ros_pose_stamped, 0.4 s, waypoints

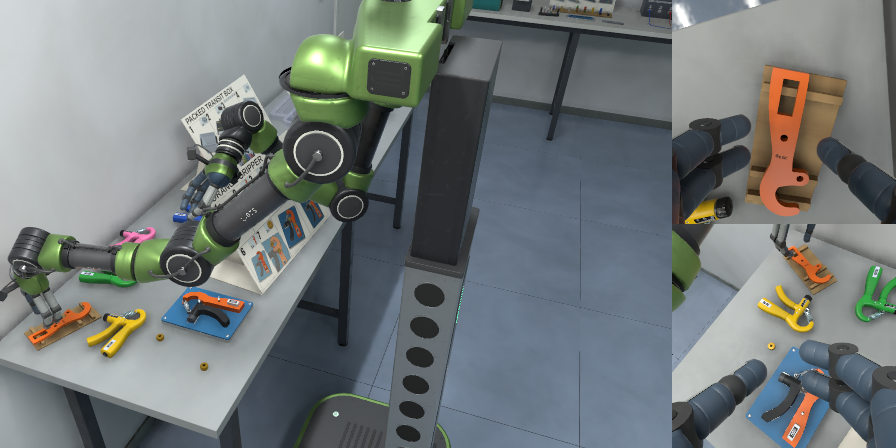R 435 113 309, 47 44 -76, 61 -79 -7, 22, tips 0 -20 146, 12 19 147, -12 19 147. L 737 314 69, -1 0 -100, 94 -35 -1, 44, tips 0 31 145, 12 -30 146, -12 -30 146. Base. Camera -203 1043 1035, 25 -78 -57, -95 -32 3
right_pose: {position: {x: 0.4347, y: 0.1125, z: 0.3087}, orientation: {x: -0.892, y: -0.294, z: -0.313, w: 0.145}}
right_gripper: {position: 0.0222}
right_thumb: {thumb_x: 0.0000, thumb_y: -0.0204, thumb_z: 0.1458}
right_index: {index_x: 0.0115, index_y: 0.0189, index_z: 0.1469}
right_middle: {middle_x: -0.0115, middle_y: 0.0189, middle_z: 0.1469}
left_pose: {position: {x: 0.7370, y: 0.3142, z: 0.0689}, orientation: {x: -0.820, y: -0.572, z: 0.003, w: 0.004}}
left_gripper: {position: 0.0441}
left_thumb: {thumb_x: 0.0000, thumb_y: 0.0311, thumb_z: 0.1452}
left_index: {index_x: 0.0115, index_y: -0.0304, index_z: 0.1465}
left_middle: {middle_x: -0.0115, middle_y: -0.0299, middle_z: 0.1463}
base: {forward: 0.0000, left: 0.0000, turn_left: 0.000}

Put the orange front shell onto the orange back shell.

right_pose: {position: {x: 0.4344, y: 0.1127, z: 0.3087}, orientation: {x: -0.892, y: -0.294, z: -0.312, w: 0.144}}
right_gripper: {position: 0.0223}
right_index: {index_x: 0.0115, index_y: 0.0190, index_z: 0.1468}
right_middle: {middle_x: -0.0115, middle_y: 0.0191, middle_z: 0.1468}
left_pose: {position: {x: 0.7375, y: 0.3151, z: 0.0332}, orientation: {x: -0.821, y: -0.571, z: 0.000, w: 0.000}}
left_gripper: {position: 0.0400}
left_thumb: {thumb_x: 0.0000, thumb_y: 0.0273, thumb_z: 0.1452}
left_index: {index_x: 0.0115, index_y: -0.0274, index_z: 0.1465}
left_middle: {middle_x: -0.0115, middle_y: -0.0269, middle_z: 0.1463}
base: {forward: 0.0001, left: -0.0001, turn_left: 0.000}
